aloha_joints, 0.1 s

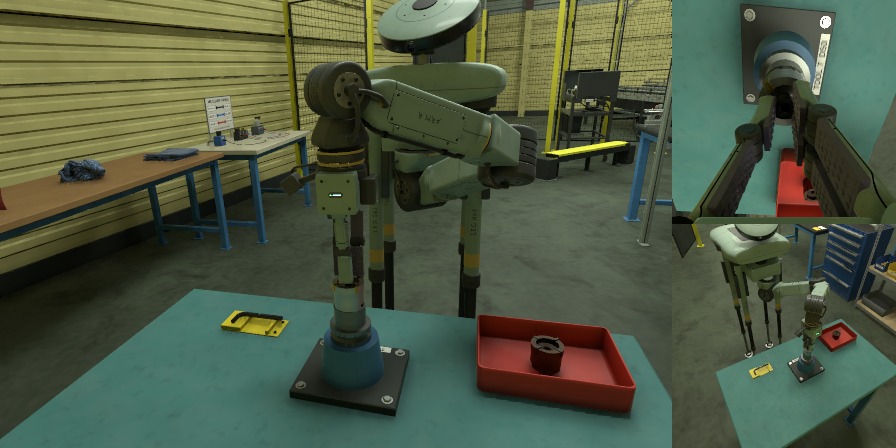R joints -35 110 73 79 73 110 39, 760 -73 190, 0 1 -100, -100 -2 0, 14. Torso joints 604. Base. Camera 1308 62 451, -91 -25 -32, -24 97 -5
[-0.604, 1.921, 1.275, 1.377, 1.267, 1.919, 0.672, 0.11, 0.604, 0.000, 0.000, 0.000]

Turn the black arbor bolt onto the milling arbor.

[-0.604, 1.923, 1.271, 1.374, 1.266, 1.916, 0.664, 0.20, 0.604, 0.000, 0.000, 0.000]
